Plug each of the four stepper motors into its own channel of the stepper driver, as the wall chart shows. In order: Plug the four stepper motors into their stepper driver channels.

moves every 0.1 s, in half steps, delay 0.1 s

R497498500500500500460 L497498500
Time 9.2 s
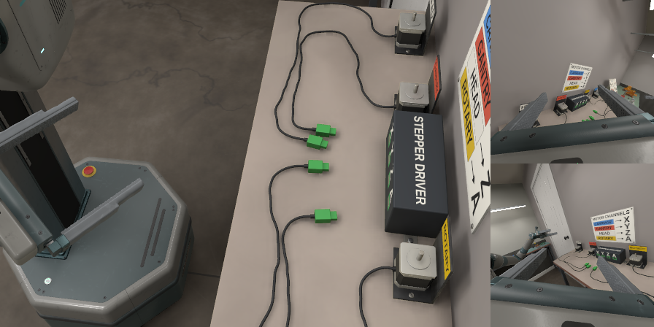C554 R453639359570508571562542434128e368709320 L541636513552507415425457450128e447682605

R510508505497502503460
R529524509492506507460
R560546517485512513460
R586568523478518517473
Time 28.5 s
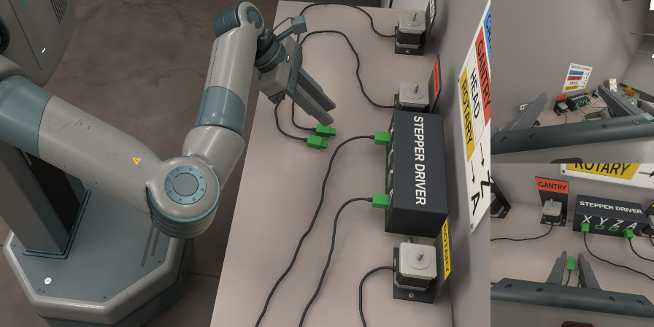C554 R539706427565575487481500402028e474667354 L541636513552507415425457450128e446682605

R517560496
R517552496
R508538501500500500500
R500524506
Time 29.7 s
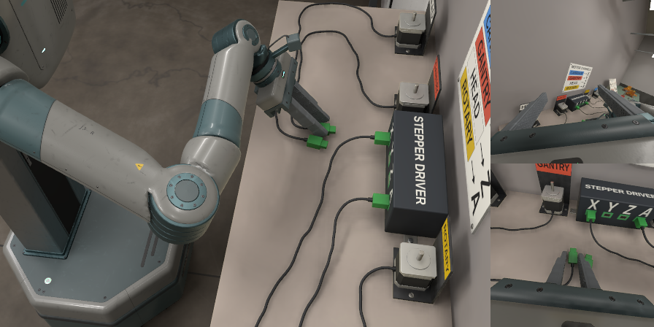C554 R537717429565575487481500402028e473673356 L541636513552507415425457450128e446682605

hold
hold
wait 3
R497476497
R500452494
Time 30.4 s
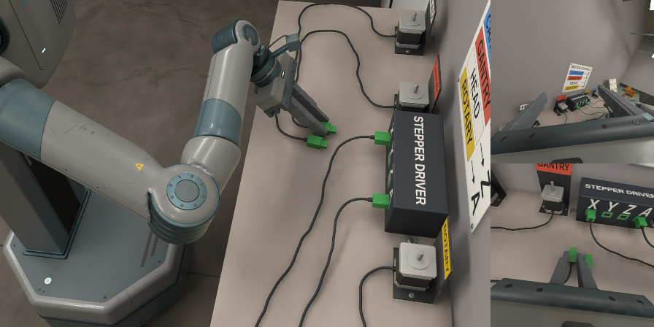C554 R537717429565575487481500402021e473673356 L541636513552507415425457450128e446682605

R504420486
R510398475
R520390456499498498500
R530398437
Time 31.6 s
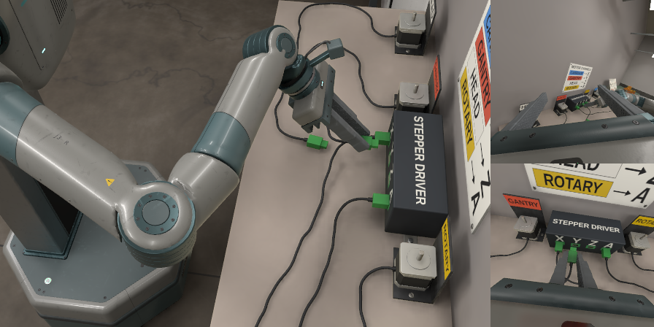C554 R554703404566574488483500402021e466663340 L541636513552507415425456450128e446682605

R509526492
hold
hold
hold
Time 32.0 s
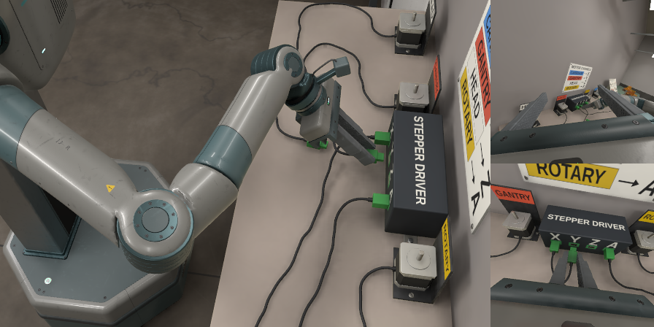C554 R556708403566574488483500402021e466665340 L541636513552507415425456450128e446682605

hold
R503498497
R510498496
R515498495
R517498496
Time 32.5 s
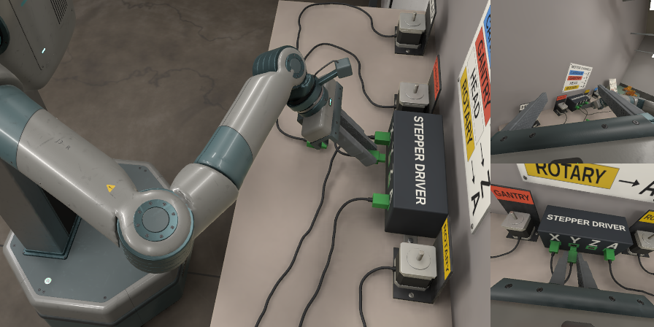C554 R558708403566574488483500402021e466665340 L541636513552507415425457450128e446682605

R519498494
R522498494
R526496493
R528496492
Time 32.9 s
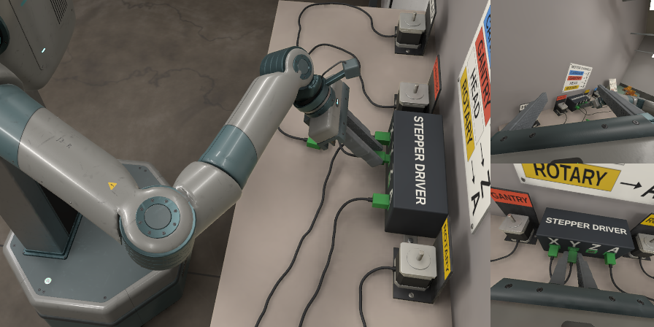C554 R560708402566575488483500401021e467665341 L540636513552507415425457450128e446682605

R526498493
R523498493
hold
hold
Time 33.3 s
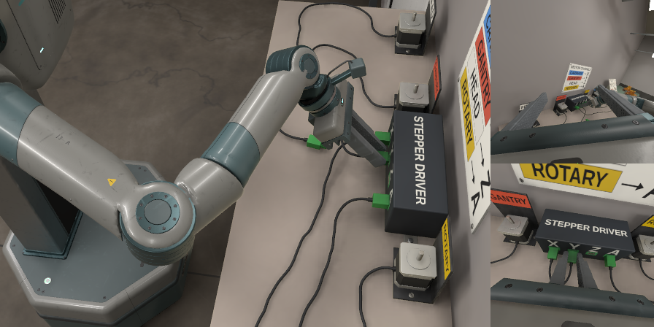C554 R562708402565575488483500402021e468665342 L540636513552507415425457450128e446682605

hold
hold
R505498496500500497500
R496498498
R493498498
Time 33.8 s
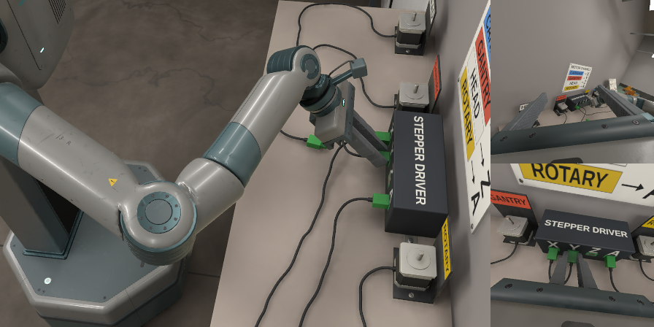C554 R562708402565575488483500402021e468664342 L541636513552507415425457450128e446682605

hold
hold
hold
R496496498500500500500
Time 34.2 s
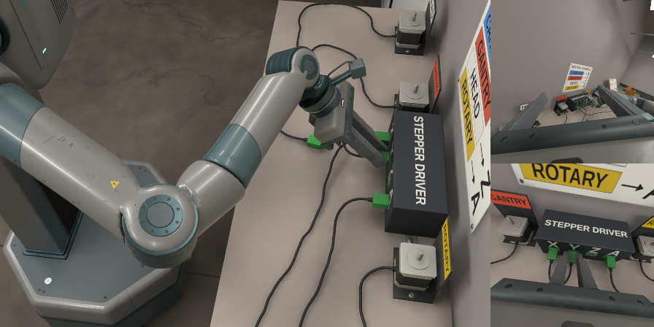C554 R562708402565575489483500401021e467665342 L541636513552507415425456450128e446682605

hold
hold
R494496500501500502515
hold
hold
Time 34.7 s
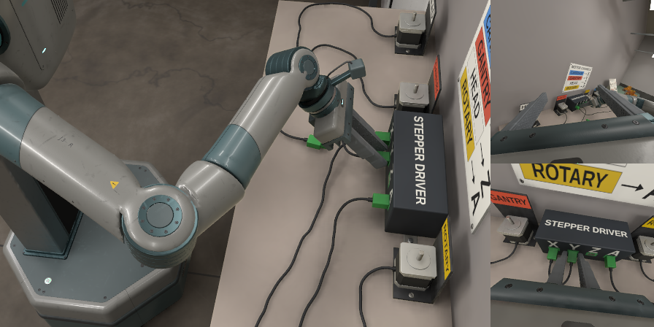C554 R561708402565575489483500401036e467665341 L541636513552507415425457450128e446682605

R499500498500500500500
R497496500
R481484506e503490500
R461468516500502500500e504482499
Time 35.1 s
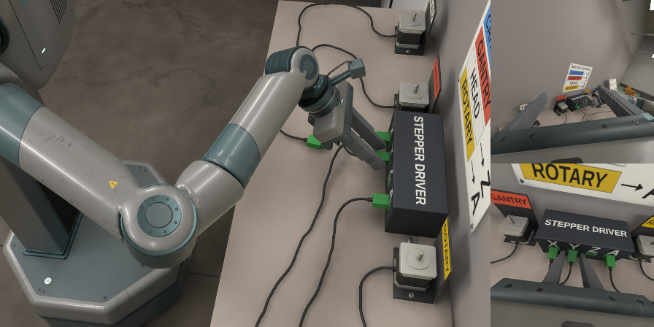C554 R561707403565575489483500401036e467664341 L541636513552507415425456450128e446682605

R428462533500508500500
R400464552500516500508
R383476567501520502500e527500543
R376488573501524502500e536482551
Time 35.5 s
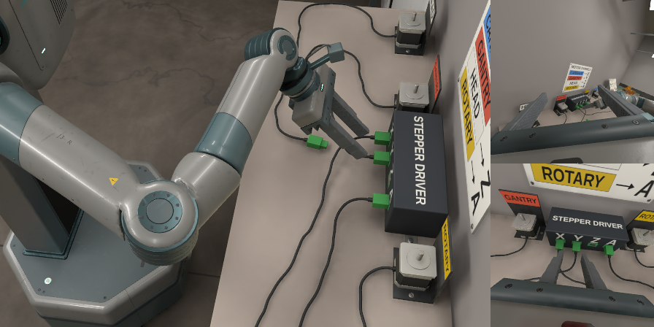C554 R548702409564575485477500403044e469663343 L541636513552507415425457450128e446682605

R382500568500522503500e540462553
R395508559500520503500e540452553
R422514544498516501500e534458545
R447518527e523470533
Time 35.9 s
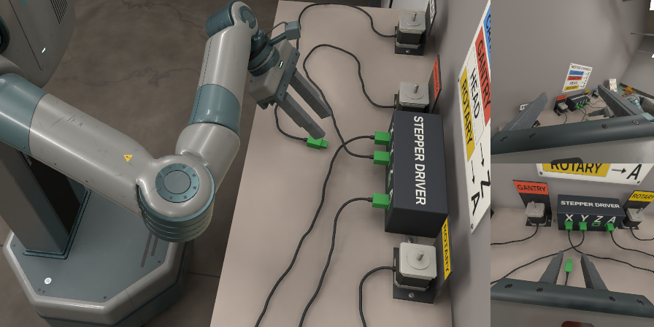C554 R531703420562575478466500406044e475657351 L541636513552507415425457450128e446682605

R471514515e514484522
R485508505501504502500e506492510
R493502501501502502500
hold
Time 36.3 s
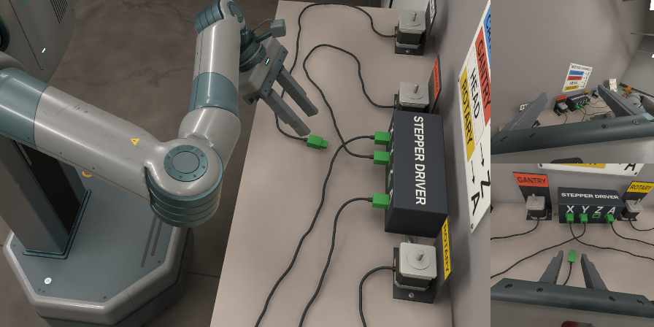C554 R529705422561576477464500407044e476655353 L541636513552507415425457450128e446682605

hold
R506524495500498500500e500488497
R513546491500496500500e498492494
R518560487e495502491
R516556488
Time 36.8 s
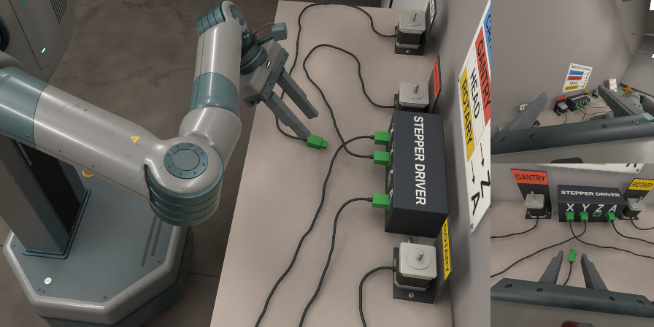C554 R530710421561576477465500406044e476654352 L541636513552507415425457450128e446681605

R512544492
R507530496
R503516497
hold
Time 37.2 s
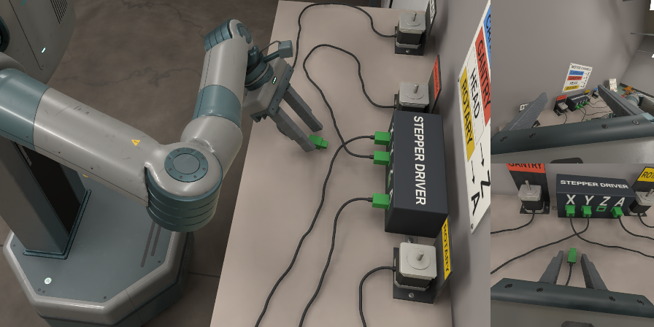C554 R532716420561576478466500406044e475656352 L541636513552507415425457450128e446681605

hold
R499498498500500500460
R499498498500500500460
R499498498500500500471
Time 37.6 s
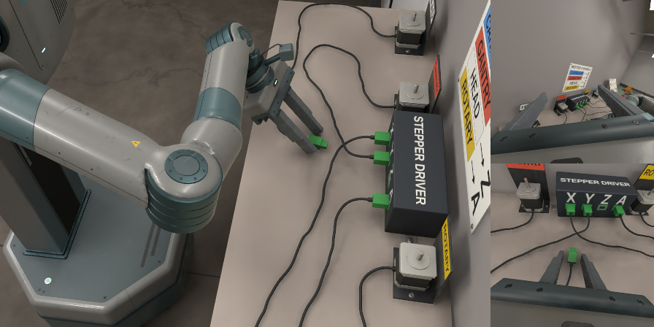C554 R532717420561576478466500406022e475657352 L541636513552507415425457450128e446681605

hold
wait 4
R497474497
R499448496
R502412490500496500500
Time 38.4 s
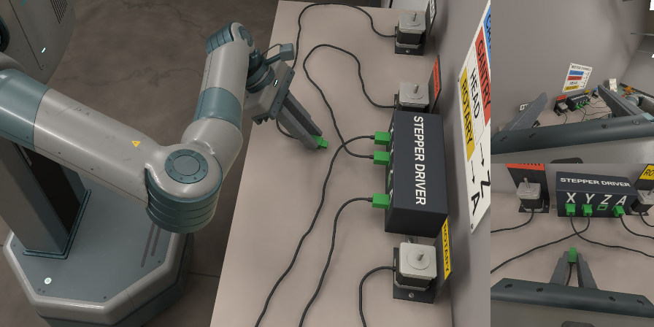C554 R532715420561576478466500406021e475655352 L541636513552507415425456450128e446681605

R506390482500492500500
R514378467500490500500e485422458
R522378452500488500500e474420446 Le503502497
R535394430500488497500e462432432
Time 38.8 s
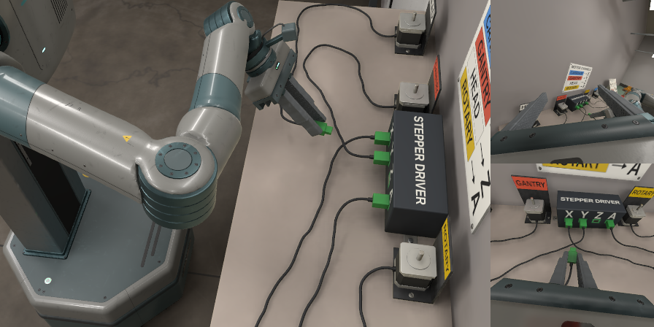C554 R534699417562576480469500405021e474644346 L541636513552507415425456450128e446681605

R546420413500488497500e452452426
R558462402500488497500e446480422
R567502400500488497500
R567546410499488498500
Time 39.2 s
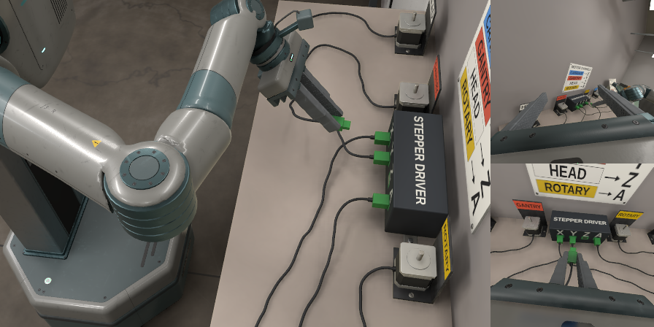C554 R541688404564576484476500403021e466639335 L541636513552507415425457450128e446682605

R562578425500488497500
R552590444500490497500
R540590463500492497500
R527574479e495536497
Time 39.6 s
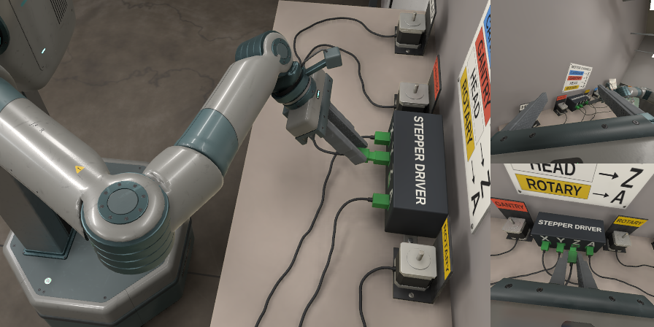C554 R551699393565575488482500402021e461646329 L541636513552507415425456450128e446682605

R516554488e500524503
R509532495e504516507
hold
hold
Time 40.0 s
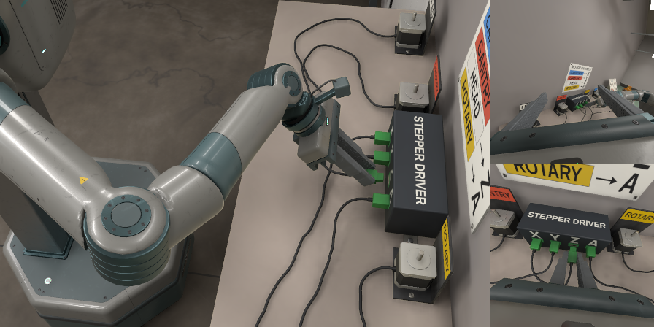C554 R555708391565575489483500401021e461650330 L541636513552507415425457450128e446681605

hold
hold
hold
R503496497
R509496495
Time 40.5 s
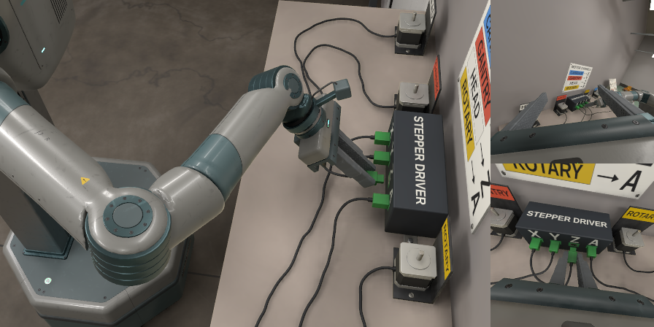C554 R555708391565575489483500401021e461650330 L541636513552507415425456450128e446681605

R515496495
R516498494
R520498496
R522498494
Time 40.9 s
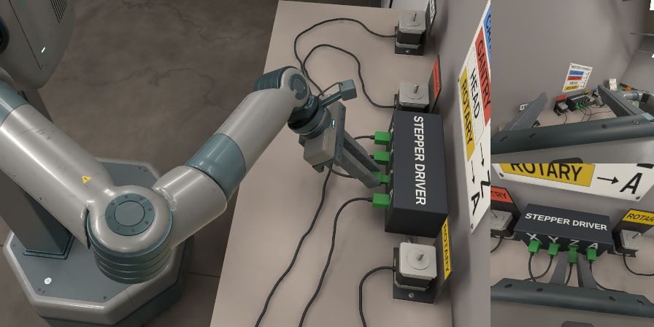C554 R557708390565575489483500401021e462650331 L541636513552507415425456450128e446681605

R526498493
R529498494
R526498493
hold
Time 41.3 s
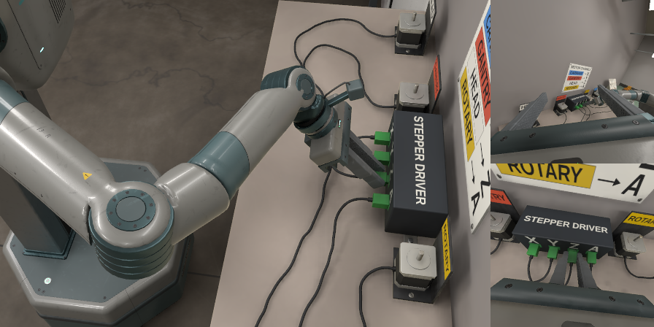C554 R559708390564576489483500401021e463650332 L540636513552507415425457450128e446681605

hold
hold
hold
hold
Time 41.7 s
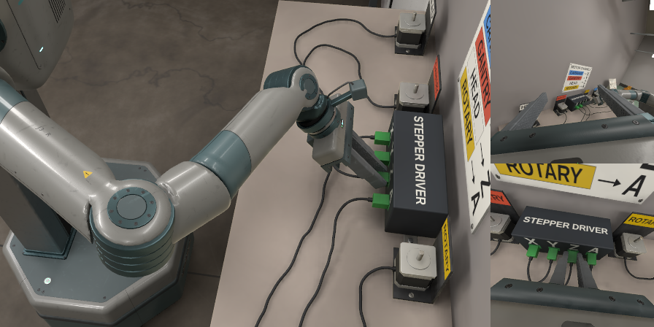C554 R560708390564576489483500401021e463650332 L540636513552507415425457450128e446682605

R520498493
R523498493499500493500
R523498493
hold
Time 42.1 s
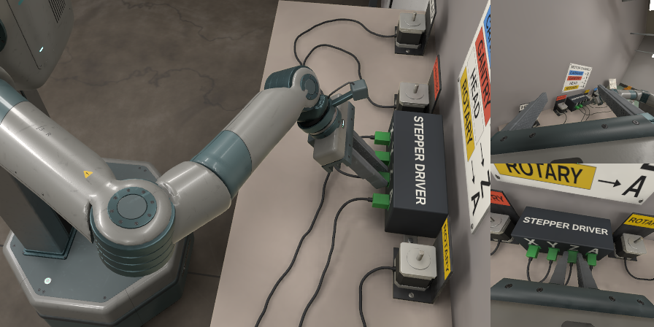C554 R560708390564576489483500401021e463650332 L540636513552507415425457450128e446681605

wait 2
R510498496499500496500
R497498497500500497500
R496498498
hold
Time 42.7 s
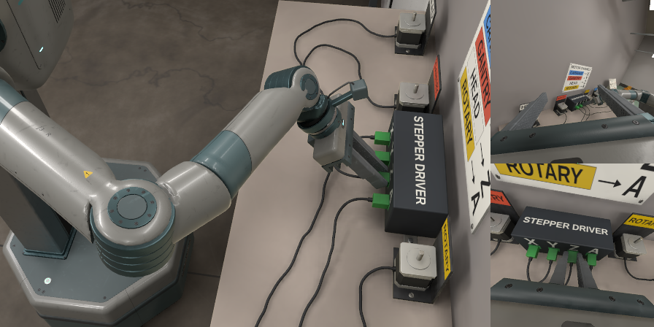C554 R560708390564576489483500401021e463650332 L541636513552507415425456450128e446682605

R496498498
hold
hold
R497498500500500500500
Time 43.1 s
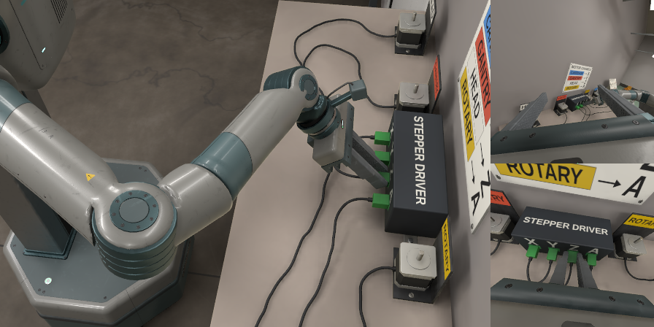C554 R560708390565576489483500401021e463650332 L541636513552507415425457450128e446681605

hold
hold
R496498498500500500515
hold
hold
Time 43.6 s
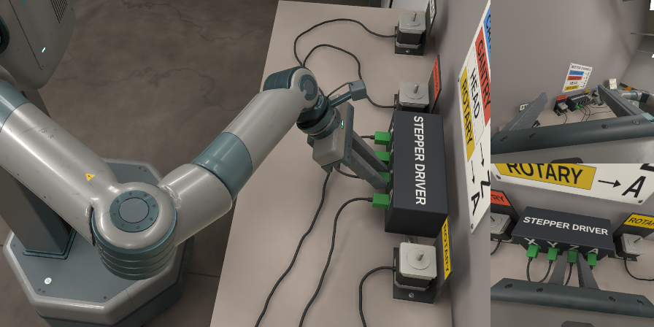C554 R560708390565576489483500401036e463650332 L541636513552507415425457450128e446681605

hold
R496494498
R487478500
R474456504e495476491
R451432508e489458481
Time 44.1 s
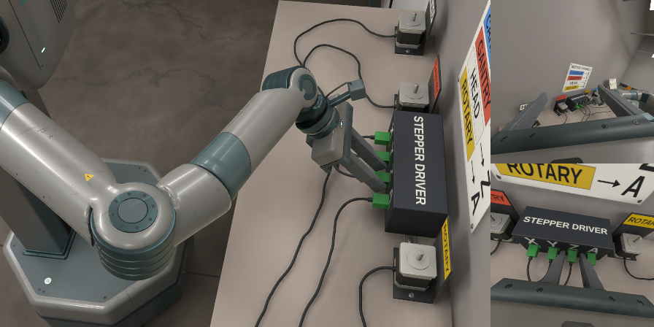C554 R559707390564576489483500401036e462649331 L541636513552507415425456450128e446681605

R430416511
R408412513
R398416514
R405432513
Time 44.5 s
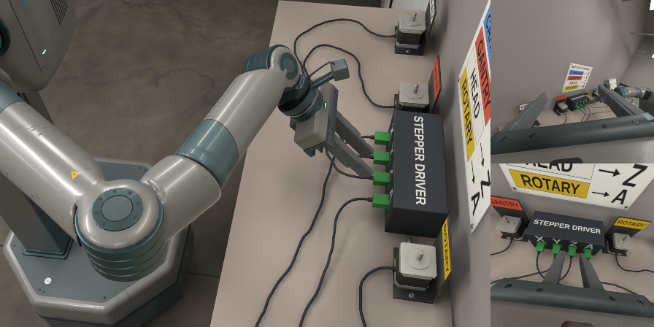C554 R549694392565575489483500401036e459641327 L541636513552507415425457450128e447682605

R420450511
R448470508
R471486504
hold
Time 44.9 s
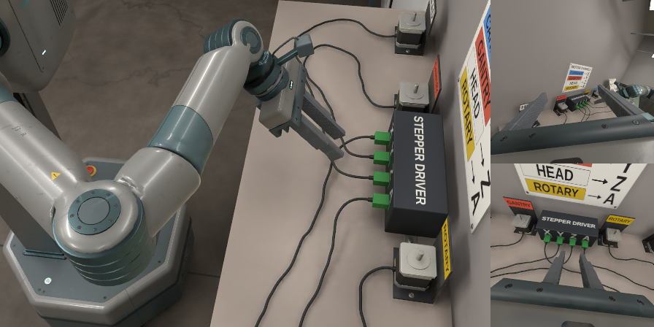C554 R537687394565575489483500401036e457638324 L541636513552507415425457450128e447682605

hold
hold
hold
hold
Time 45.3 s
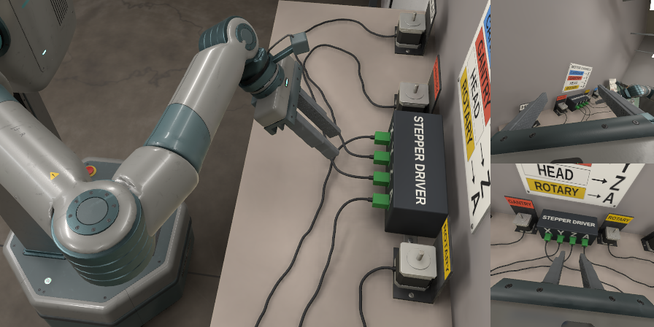C554 R536687394565576489483500401036e457638324 L541636513552507415425457450128e447682605

hold
hold
hold
hold
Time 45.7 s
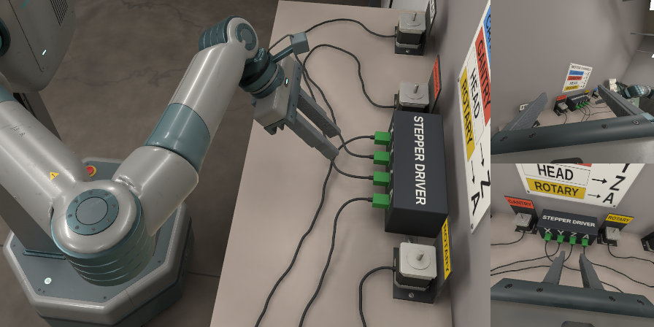C554 R536687394564576489483500401036e457638324 L541636513552507415425457450128e447682605

done
